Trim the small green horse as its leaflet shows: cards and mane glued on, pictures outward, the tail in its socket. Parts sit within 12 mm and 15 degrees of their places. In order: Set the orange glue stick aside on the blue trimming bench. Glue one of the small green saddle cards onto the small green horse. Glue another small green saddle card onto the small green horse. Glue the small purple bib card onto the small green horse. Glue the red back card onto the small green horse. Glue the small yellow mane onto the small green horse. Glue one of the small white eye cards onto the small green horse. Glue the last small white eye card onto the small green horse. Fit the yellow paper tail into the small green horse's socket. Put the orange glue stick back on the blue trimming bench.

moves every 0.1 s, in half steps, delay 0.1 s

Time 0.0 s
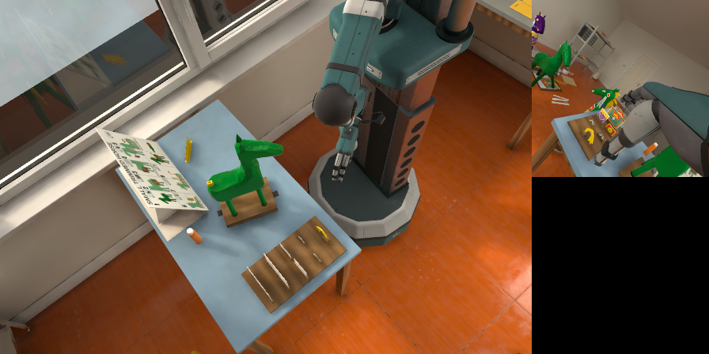C562 R518789404485588455464453420096t515488623i521606624m504606625e509693395

hold
R506494480504494499500
R516484450509486496500
R527476421515480495500
R537470403519478494500
R542464396521478494500
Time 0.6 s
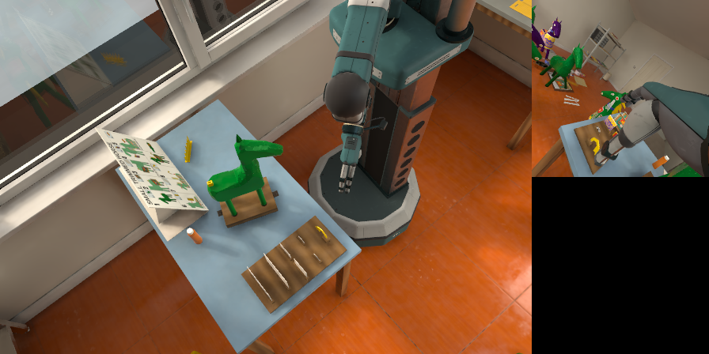C562 R522786392492592461472461413096t515488623i521606624m504606625e516680390

R544460395522480496500
R549456398522480498500
R553452401522480498500
R559448406520482498500
R564446412520482500500
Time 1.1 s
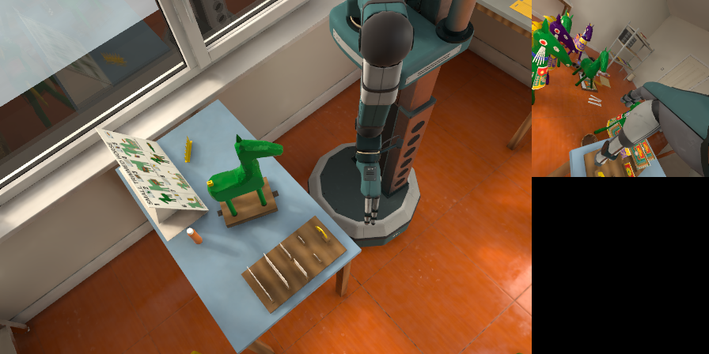C562 R534776367500598478487478403096t515488623i521606624m504606625e532644392

R562446416518482500500
R561448420518484500500
R546462444513490502500
R521482475506496501500
hold
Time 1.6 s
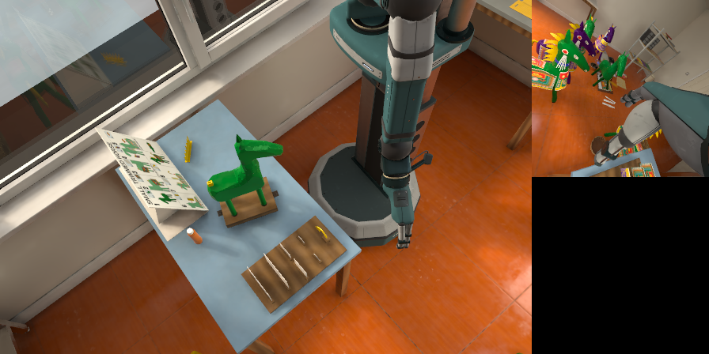C562 R549763345501600495502495400096t515488623i521606624m504606625e543627401

R500500502
hold
hold
B500500499
B502500494
B506500483
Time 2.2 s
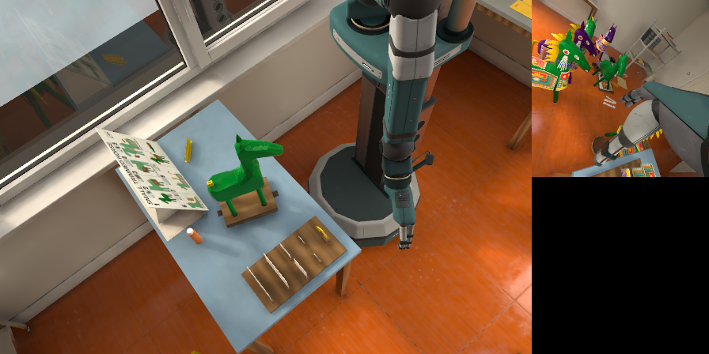C562 R549762345502600495502495400096t515488623i521606624m504606625e543627401

B511500471
R496500499 B514500461
R496500499 B517499452
B521499443
R498500500 B523499436
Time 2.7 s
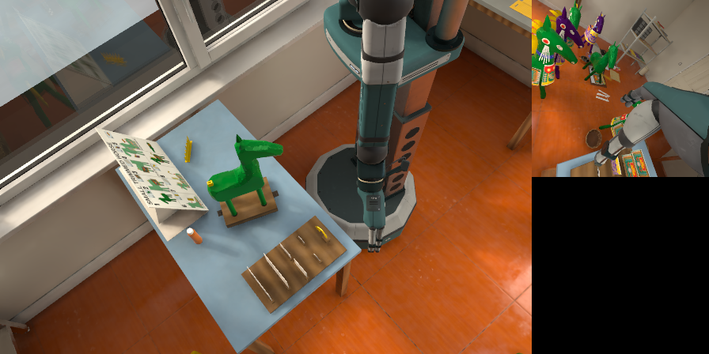C562 R528762344501600495490495401096t515488623i521606624m504606625e528627400

B525498430
B527498425
B528498424
B528498423
B528498423
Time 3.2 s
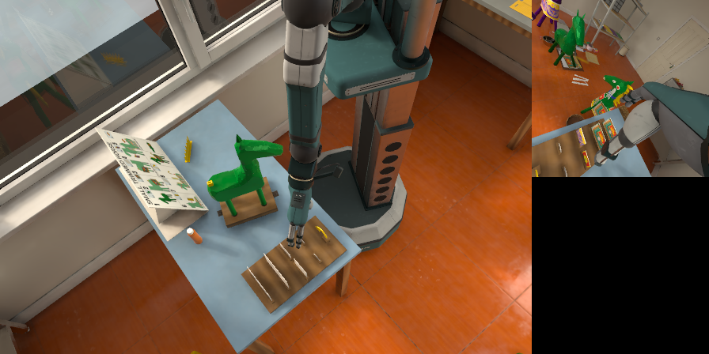C562 R479763350499600495464495407096t515488623i521606624m504606625e495627404

B528498425
B527498429
B524498434
B521499441
B519499450
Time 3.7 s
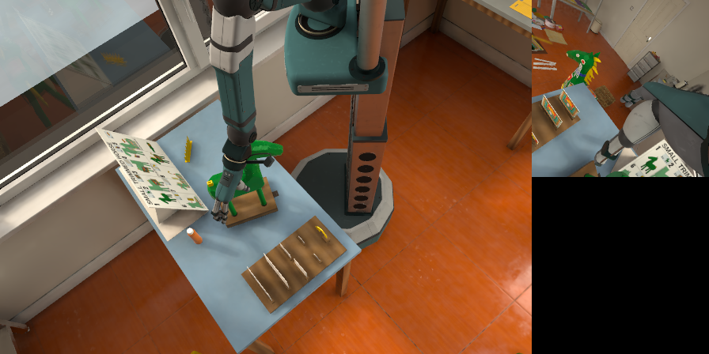C562 R432763369498600495439495421096t515488623i521606624m504606625e463627417

B516499458
B512499467
B508499478
R504498499 B504500490
B506500501
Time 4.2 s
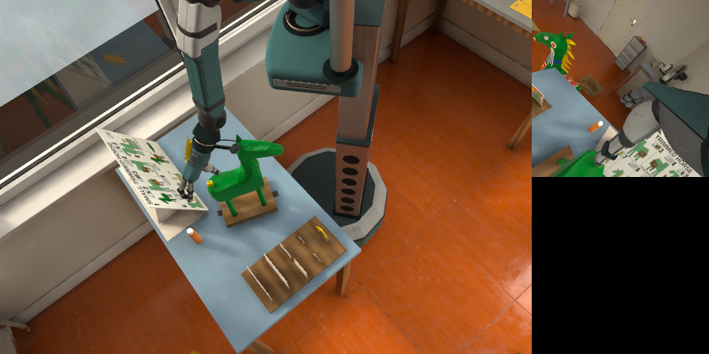C562 R411763385498600496428495431096t515488623i521606624m504606625e448627427

R504500499 B517500509
B532500516
B545501522
R492502502500500500500 B553501526
R500500498 B555501527
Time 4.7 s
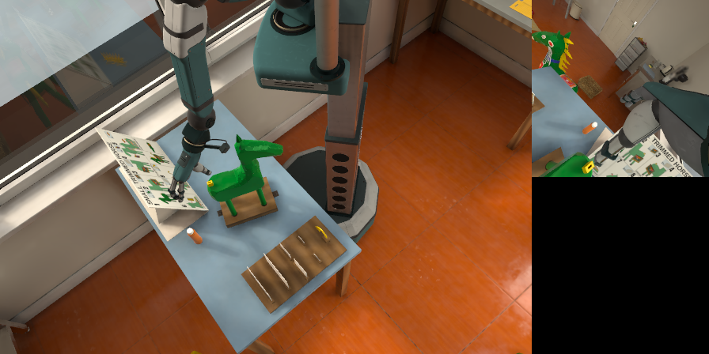C562 R404762385497600495430495429096t515488623i521606624m504606625e437627428

B553501526
B546501523
B535501517
B520500509
hold
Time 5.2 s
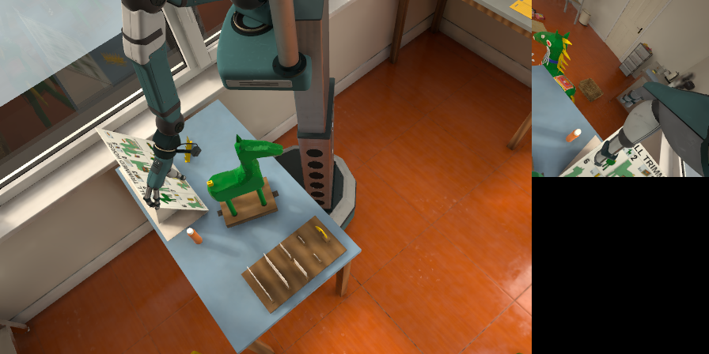C562 R384763380498600495438495422096t515488623i521606624m504606625e416627427

hold
R502498502
hold
hold
hold
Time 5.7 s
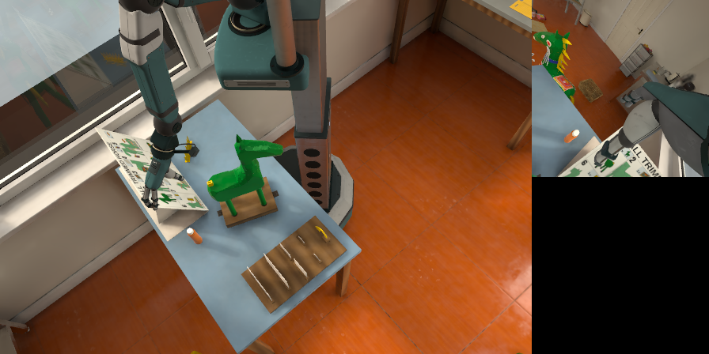C562 R384762380498600495438495422096t515488623i521606624m504606625e414627427

hold
hold
hold
R500534492502498500500t500504501i500496501m500495500
R501572484t500512501i500488501m500488500
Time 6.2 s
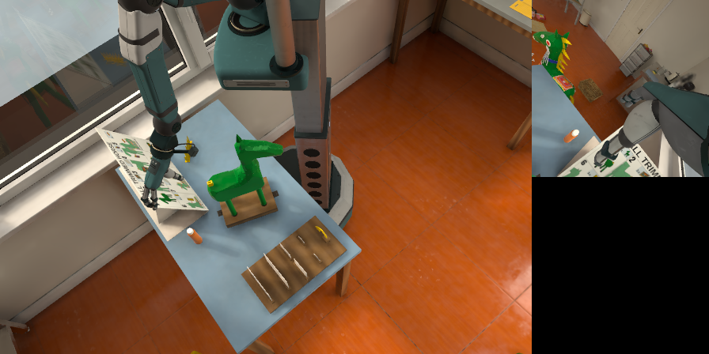C562 R384762380498600495438495422096t515488623i521606624m504606625e414627427

R500596478504496499500t500511501i500486501m500488500
R501608473504496499500t500513500i500488500m500488500
R501612473504496499500t500511500i500489500m500488500
R501612475502496500500t500512500i500489500m500488500
R502606479502496500500t500502500i500500499m500499500
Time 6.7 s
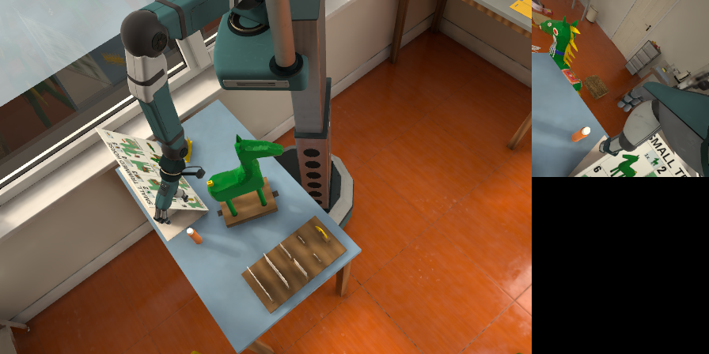C562 R383788374500600499441499419070t515504624i521588626m504590625e410650417

R501594484502496500500t500510500i500496500m500498500
R502576491t500504500i500496500m500495500
R502558500m500495500
R502532502i500499500m500499500
Rt500511498i500493499m500497499
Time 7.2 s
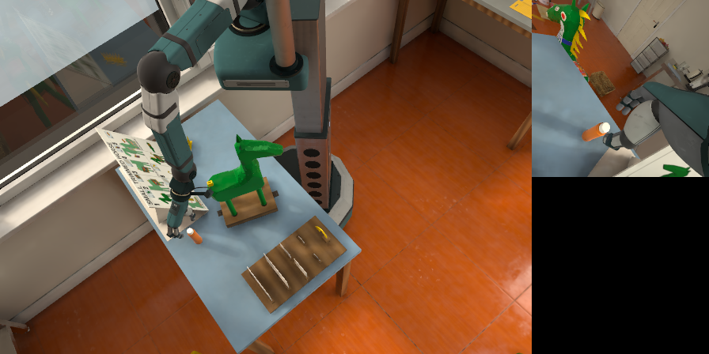C562 R384811371500600501443501418052t515514625i521581625m504582625e409673413

R500500500t500499500i500499500m500499500
Rt500506500i500496500m500496500
R500504500t500495501i500503501m500500501
R500526500
R500548500i500503500m500501500
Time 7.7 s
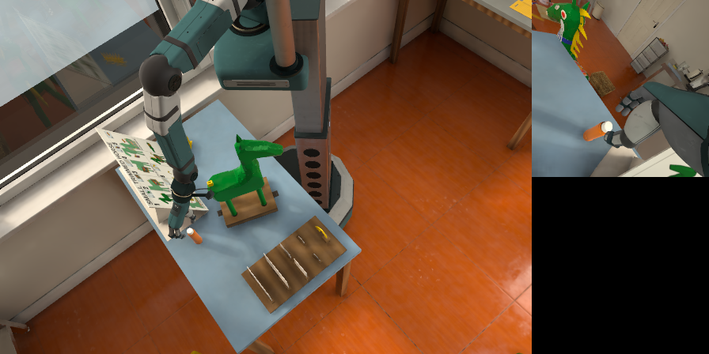C562 R384813371500600500443500418044t515518624i521576625m504579625e409675413

R500554500
R500550500
R500540502
R500530502
R500516502
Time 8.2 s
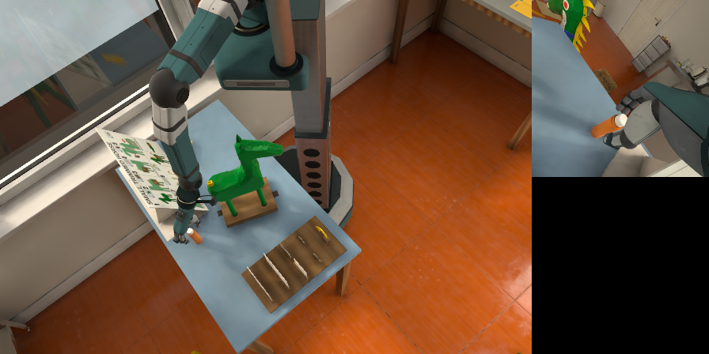C562 R384826371500600500443500418050t515515625i521579625m504579625e409688414

R500504500
hold
hold
Rt500506500i500495500m500495500
hold
Rt500506500i500495500m500495500
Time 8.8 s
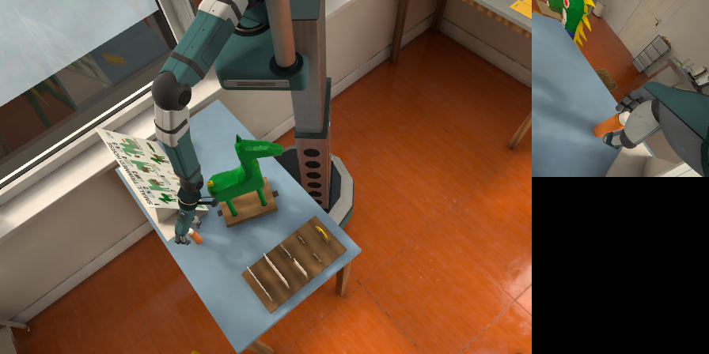C562 R384828371500600500443500418045t515517625i521577626m504577625e410690415

Rt500505500i500495500m500495500
Rt500505500i500495500m500495500
Rt500505500i500495500m500495500
Rt500505500i500494500m500495500
Rt500505500i500494500m500495500
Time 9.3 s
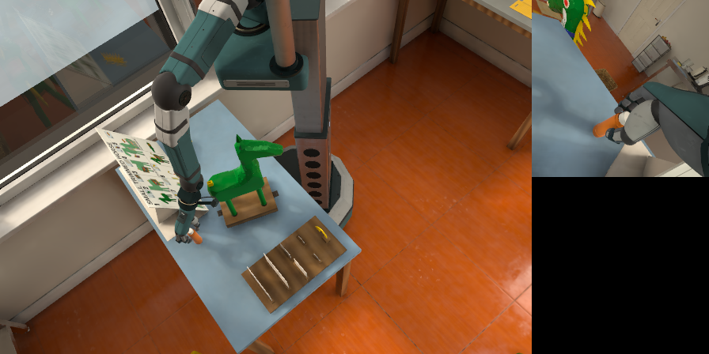C562 R384828371500600500443500418031t515524625i521570626m504570625e410690415

Rt500505500i500494500m500495500
Rt500506500i500494500m500495500
Rt500502499i500498499m500499499
Rt500506498i500496499m500499499
Rt501511497i500494498m500498499
Rt501513497i500493498m500497499
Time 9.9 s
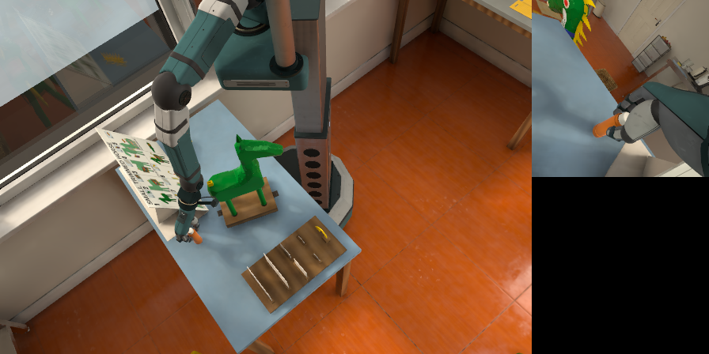C562 R384828371500600500443500418023t515527625i521565626m504565625e410690415

Rt501511497
Rt501511497i499492498m500496499
hold
hold
R500482500
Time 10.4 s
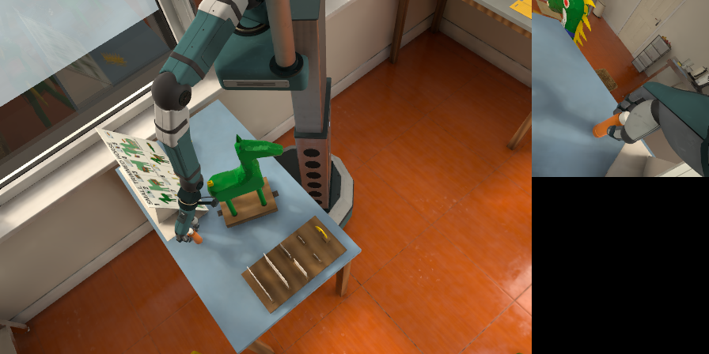C562 R384828371500600500443500418021t516529624i521564626m504565625e410690415

R500464500
R500446502
R500438502
R500456500
hold
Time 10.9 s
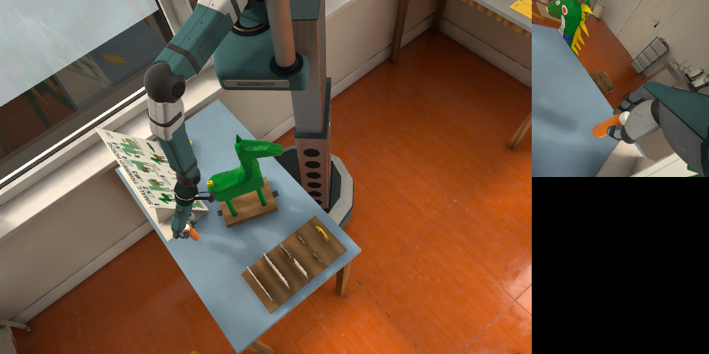C562 R384818371500600500443500418021t516529624i521564626m504565626e409679413

hold
hold
R514482528502502498500
R528464560505504495500
R527456584505508495500
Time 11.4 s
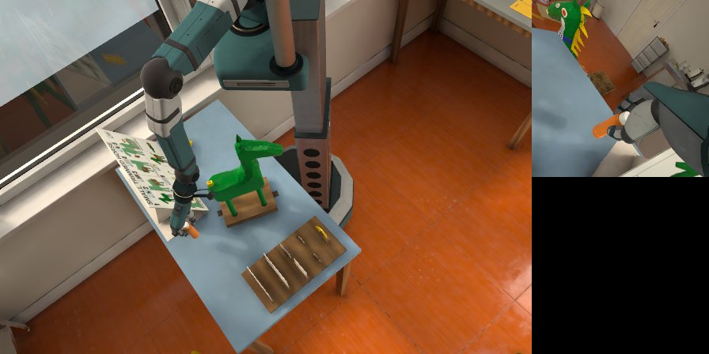C562 R385815373501600500442501418021t516529624i521564626m504565626e409675413

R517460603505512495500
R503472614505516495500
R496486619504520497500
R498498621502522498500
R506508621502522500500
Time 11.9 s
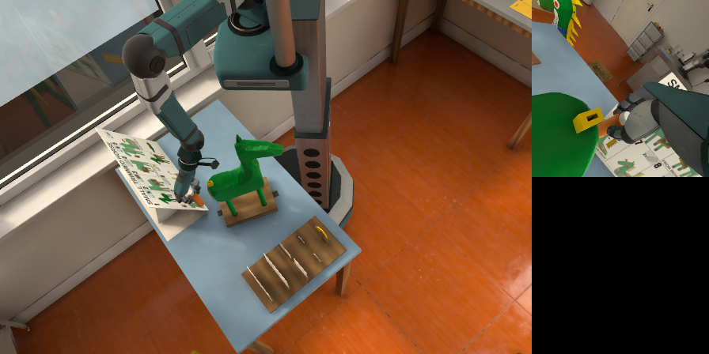C562 R389806401505600504433506426021t516529624i521564626m504565626e401663420

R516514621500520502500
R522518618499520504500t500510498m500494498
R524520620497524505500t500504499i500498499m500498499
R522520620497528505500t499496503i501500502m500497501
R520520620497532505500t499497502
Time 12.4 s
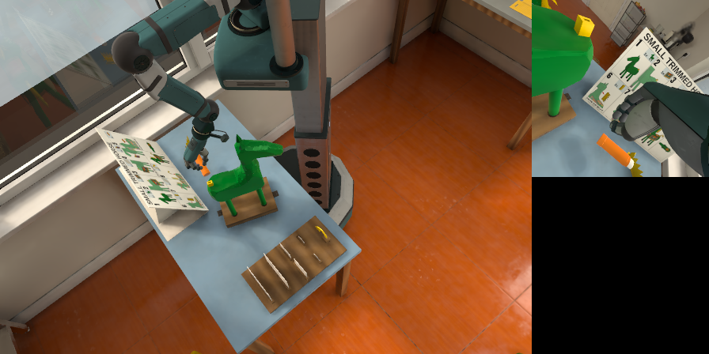C562 R394809433503600501419503442005t516539622i521557624m504561624e388673433

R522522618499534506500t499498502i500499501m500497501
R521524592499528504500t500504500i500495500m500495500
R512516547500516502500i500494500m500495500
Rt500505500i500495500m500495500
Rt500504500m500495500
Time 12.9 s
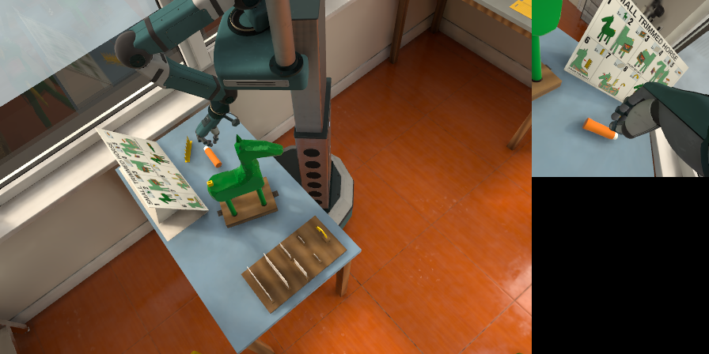C562 R400815457500600499407499465001t516539624i521554626m504555625e379689453

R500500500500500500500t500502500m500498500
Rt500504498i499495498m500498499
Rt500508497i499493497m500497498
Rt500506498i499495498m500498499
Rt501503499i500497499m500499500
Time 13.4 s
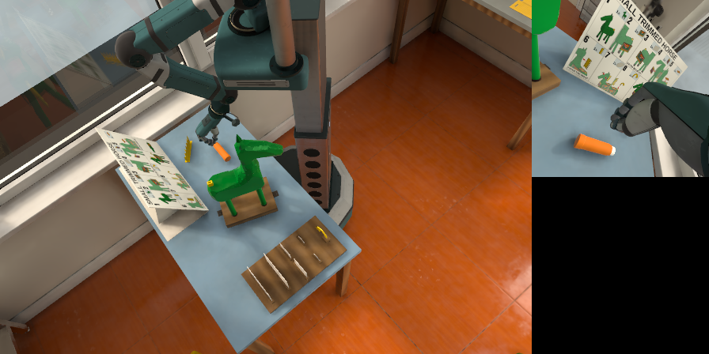C562 R400815457500600499406499465000t515541624i521551626m504551625e379689453

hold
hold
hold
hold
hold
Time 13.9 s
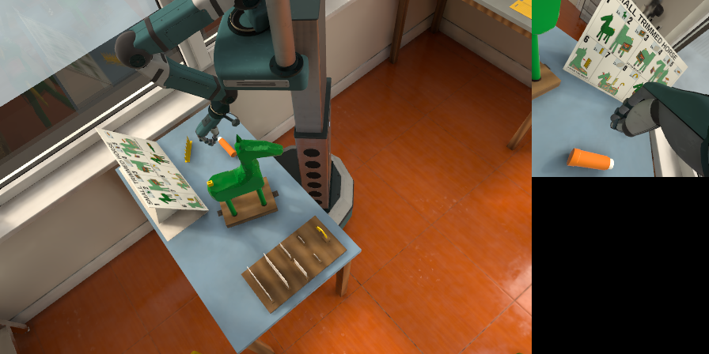C562 R400815457500600499406499465000t515541624i521551625m504550625e379689453

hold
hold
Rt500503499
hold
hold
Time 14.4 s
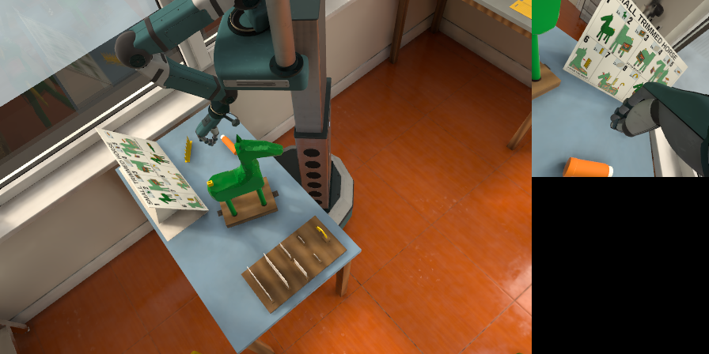C562 R400815457500600499406499465000t515541624i521551625m504550625e379689453

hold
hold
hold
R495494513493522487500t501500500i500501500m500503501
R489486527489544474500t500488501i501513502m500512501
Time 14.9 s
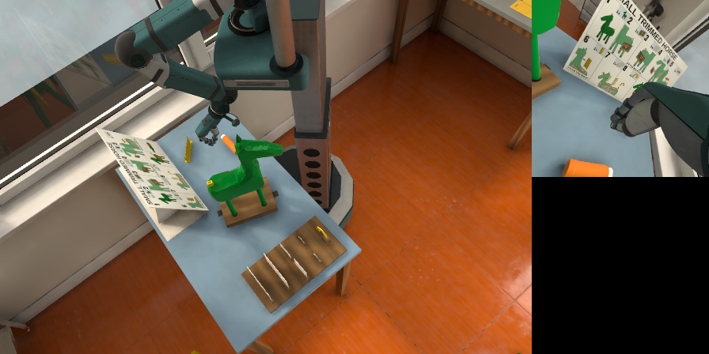C562 R400815457500600499406499465000t515541624i521551625m504550625e379689453

R487482537485560466500t501477501i502526501m500522501
R486480544484568462500t500472500i500528500m500525500
R487476546484572462500i499517499m500516500
R487476546486574462500i498509498m500512499
R487476548488576462500
